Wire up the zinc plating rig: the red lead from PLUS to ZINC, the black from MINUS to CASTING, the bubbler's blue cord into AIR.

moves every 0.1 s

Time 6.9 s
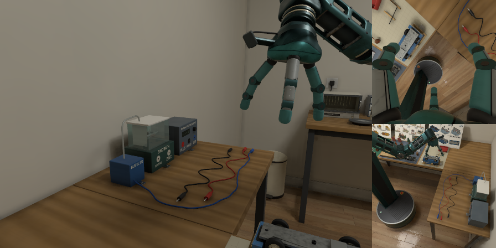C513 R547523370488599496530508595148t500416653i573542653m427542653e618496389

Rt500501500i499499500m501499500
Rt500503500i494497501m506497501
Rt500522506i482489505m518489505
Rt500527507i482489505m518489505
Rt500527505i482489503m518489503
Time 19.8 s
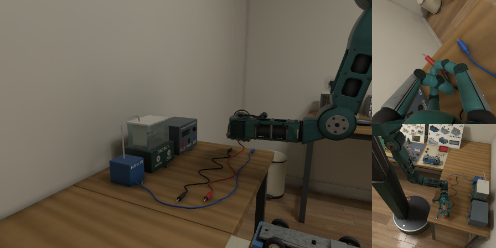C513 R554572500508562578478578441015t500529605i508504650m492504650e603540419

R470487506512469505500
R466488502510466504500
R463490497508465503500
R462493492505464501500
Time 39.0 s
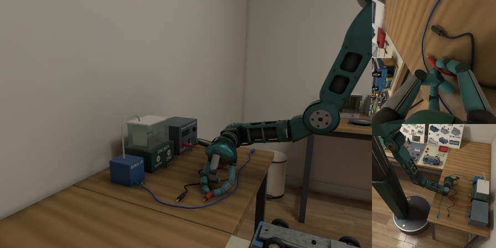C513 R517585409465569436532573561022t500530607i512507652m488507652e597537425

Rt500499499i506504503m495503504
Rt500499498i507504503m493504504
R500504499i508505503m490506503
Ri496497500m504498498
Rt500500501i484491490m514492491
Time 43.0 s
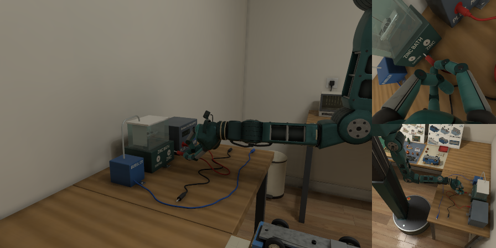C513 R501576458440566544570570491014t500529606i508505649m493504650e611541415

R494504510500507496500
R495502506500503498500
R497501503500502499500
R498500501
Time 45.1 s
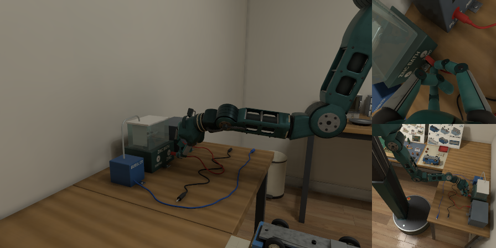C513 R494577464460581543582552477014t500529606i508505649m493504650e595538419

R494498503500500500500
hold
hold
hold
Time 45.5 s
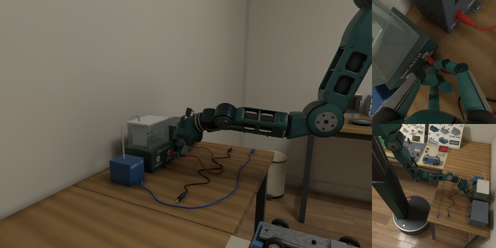C513 R493577464461581543582552477015t500529605i508505649m493504650e594537419

Ri508504499m492504499
Rt500501501
hold
Ri505503502m495503502
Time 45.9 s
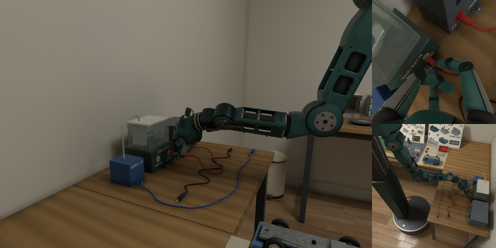C513 R492577464461581543582552477023t500529606i514508648m487507649e593537419

Rt500499498i500500503m499501503
Ri498499503
Rt500499498m502499502
Ri498499501
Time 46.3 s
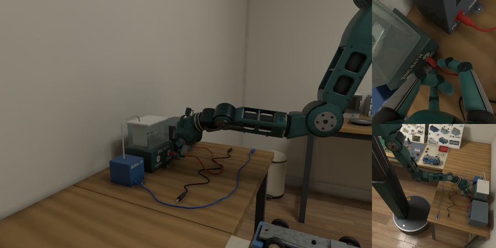C513 R492577464460581543582552477025t500529604i515508652m485509652e593537419

hold
Rt500500501
hold
Rt500501502
hold
R500501500501500502500
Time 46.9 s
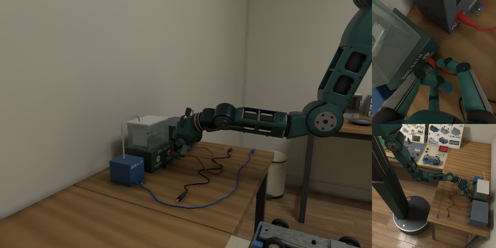C513 R492577464460581543582553477024t500530606i514508652m486508652e593537419

R501501500502500504500
R502502500503500504500
R501501500503500504500
R501501500502500504500
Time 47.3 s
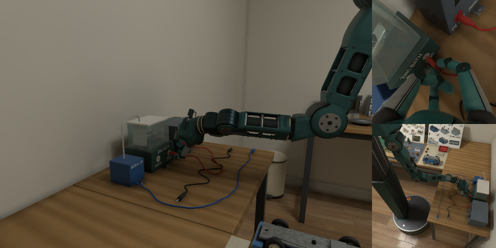C513 R492577465455576546578559479024t500530606i514508652m486508652e596538419

R501501500502500504500
R501502500503500504500
R501502500503500504500
R502501500502500504500
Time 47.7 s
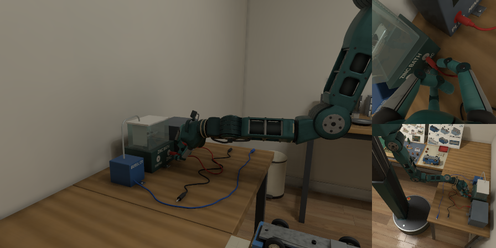C513 R493578465451572549575563481024t500530606i514508652m486508652e598539418

R501501500502500504500
R501501500
hold
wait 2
Ri484491491m516491491
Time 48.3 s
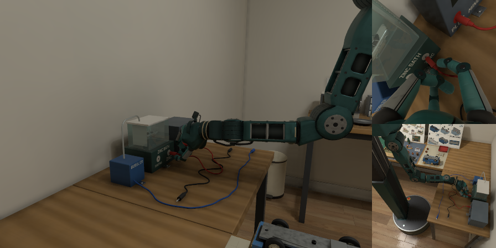C513 R493578465449570550573566483024t500530606i514508652m486508652e599539418

hold
Ri485491490m515491490
Ri485491490m515491490
hold
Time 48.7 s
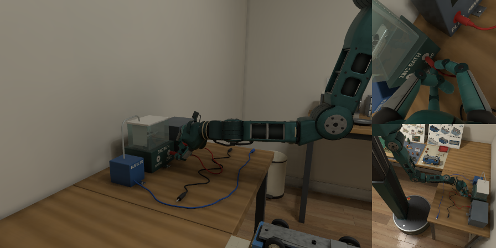C513 R493578465449570550573566483017t500530606i509505650m491505650e599539418

Rt500499499
Rt500499498
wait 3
R496500502
R493500503
R490499504
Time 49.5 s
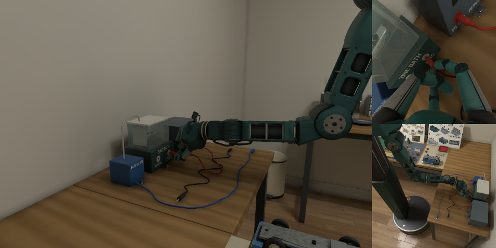C513 R493578465449570550573566483016t500529604i509505649m491505650e598539418

R488498505
R489498506
hold
R493497503
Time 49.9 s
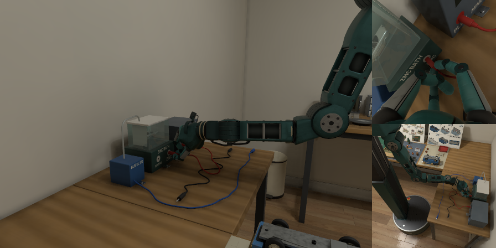C513 R491578466449570550573566482016t500529604i509505649m491505650e596538418

hold
hold
R495498502
R498498501
R500499500
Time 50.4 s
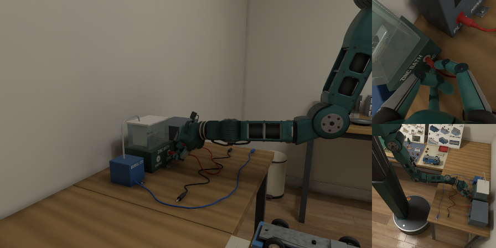C513 R492578465449570550573566482016t500529604i508505649m491505650e597538418

R502500499
R502499499
hold
R501500499
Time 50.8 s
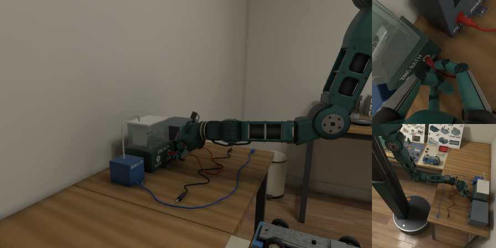C513 R492578465449570550573566483016t500529604i508505649m491505650e598538418

hold
hold
Ri502501499m498501499
Ri507504499m493504499
Ri507504499m493504499
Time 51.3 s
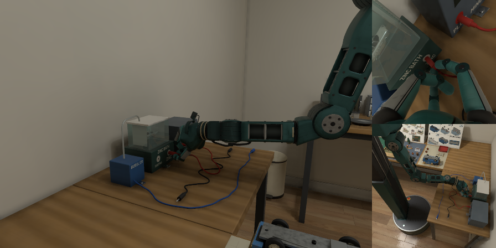C513 R492578465449570550573566483019t500529604i511506649m489507649e598538418

Rt500500501i507504499m492504499
Rt500501502i503502502m498501502
R500500500i500500503m501499503
Ri497498502m504497502
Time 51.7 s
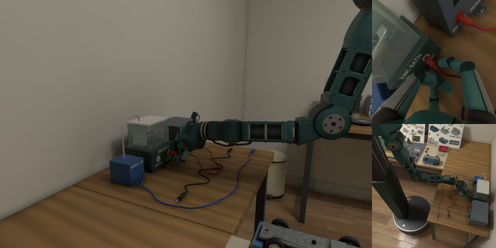C513 R492578465449570550573566483029t500529606i517510649m483510650e598539418

Ri497499502m503498501
Rm502499501
hold
hold
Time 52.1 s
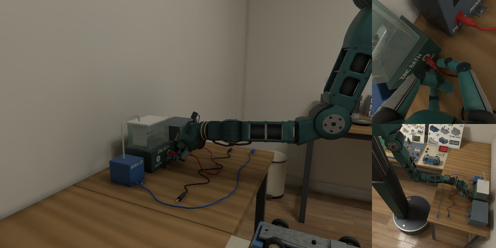C513 R492578465449570550573566483025t500530606i514508652m486508652e598539418

R507487498505497502500
R514474495513494503500
R520468495524491499500
R523466495535487494500
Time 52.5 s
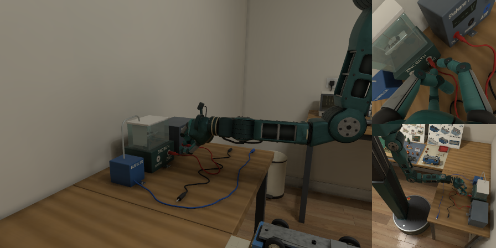C513 R498567464443555561574567509025t500530606i514508652m486508652e607540416

R523471497540486490500
R521477499541488488500
R519481501542489486500
R518485502542490486500
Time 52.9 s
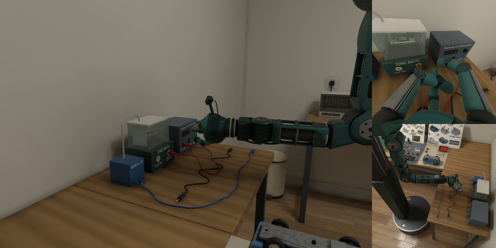C513 R507557464438523575578530555025t500530606i514508652m486508652e619541413

R518488503542491486500
R518490504542492485500
R517492506543493483500
R517495507543493481500
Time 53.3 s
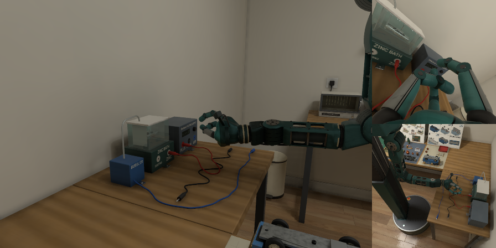C513 R514552465432495573572478566025t500530606i514508652m486508652e626540410

R518496508543493479500
R518497509543494477500
R518498511542495474500
R518499511540495472500
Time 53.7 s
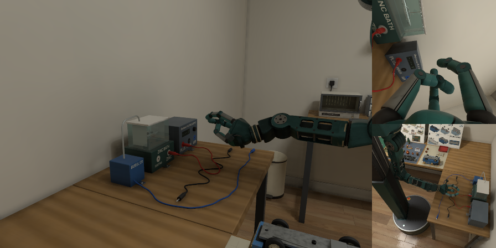C513 R523550469418479553542415532025t500530606i514508652m486508652e629540405

R517500511539495470500
R516501512537495469500
R515502512535495468500
R515502511534495467500
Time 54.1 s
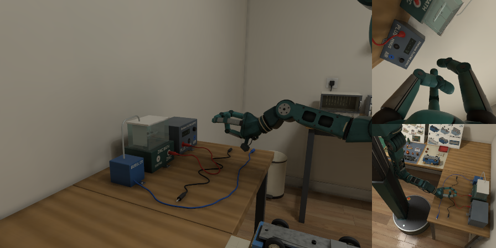C513 R529551473407497537495402480025t500530606i514508652m486508652e629539402

R513502511531495466500
R511504511529496466500
R510505510527496466500
R509506509524496465500
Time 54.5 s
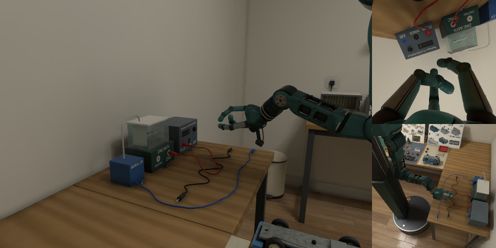C513 R535555478412531536453434442025t500530606i514508652m486508652e628540404

R507508509522497465500
R505511509520498465500
R504513508518499465500
R503514508516501465500
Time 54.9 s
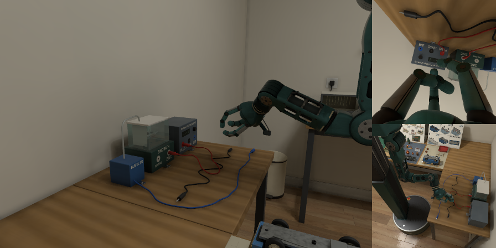C513 R539561482436561547432485428025t500530606i514508652m486508652e621541411

R502516508514502465500
R502517507512503466500
R501518507510504466500
R499519507509505466500
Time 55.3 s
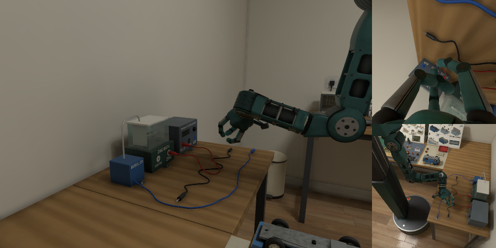C513 R541568485471575559432528432025t500530606i514508652m486508652e607540417

R498520507508505465500
R498519507506505465500
R497517506503504468500
R497516504501503472500
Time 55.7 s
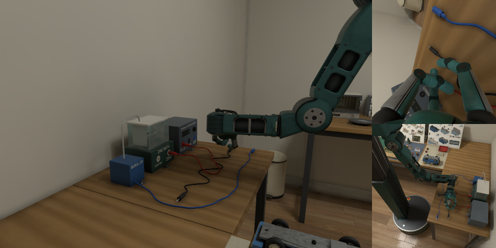C513 R541577489518572567455567440025t500530606i514508652m486508652e588535422

R499512503499501479500
R499508502498500487500
R500505501498500493500
R500503501499501496500
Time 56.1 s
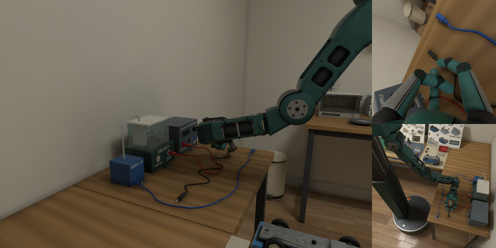C513 R541580489531569566467573440025t500530606i514508652m486508652e577530424

hold
hold
hold
R505503507499500499500
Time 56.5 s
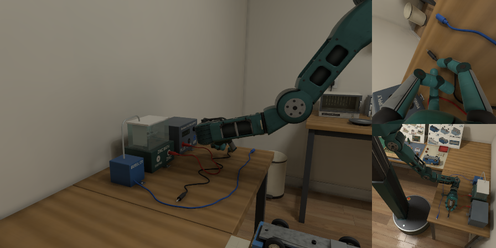C513 R541580489533568565468573440025t500530606i514508652m486508652e576529425

R509506514
R509508515
R506510512
R503511507
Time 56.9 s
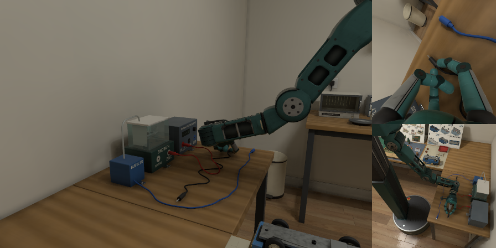C513 R545583495534568564469573439024t500530606i514508652m486508652e576529428

R501510503
R501506501
Ri501501501m498501501
Ri502501503m496502502
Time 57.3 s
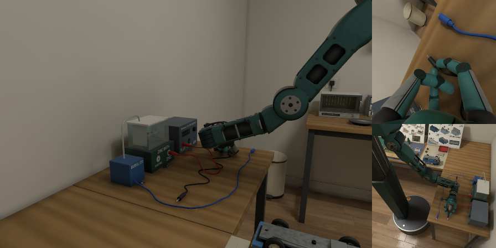C513 R545585496534568565469573440023t500530606i513507651m488507652e575528428

Rm495503502
Rt500499499i503502504m494504504
Rt500499498i506503504m492504504
Ri508505503m491505504
hold
Rt500500501i491495496m509495498
